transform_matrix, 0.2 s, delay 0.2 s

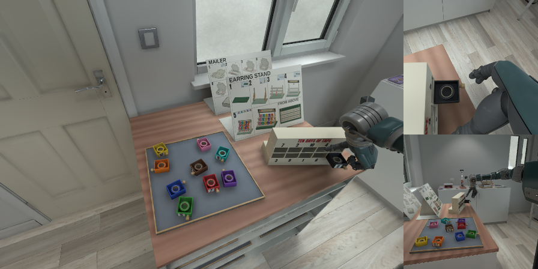R 314 -652 950, 41 -10 -91, -74 -63 -26, 94, tips 15 -8 124, 24 102 126, 6 101 125, -10 40 66, -21 39 59. Base. Head -23 42. Camera 128 -39 1430, 68 -28 -67, -39 -92 0
matrix: 0.539 -0.736 0.409 0.314 -0.774 -0.625 -0.104 -0.652 0.333 -0.261 -0.906 0.950; gripper: 0.094; thumb: 0.015 -0.008 0.124; index: 0.024 0.102 0.126; middle: 0.006 0.101 0.125; ring: -0.010 0.040 0.066; little: -0.021 0.039 0.059
base: 0.000 0.000 0.000
head: -0.395 0.738

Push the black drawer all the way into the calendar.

matrix: 0.303 -0.837 0.456 0.321 -0.924 -0.376 -0.075 -0.661 0.234 -0.398 -0.887 0.966
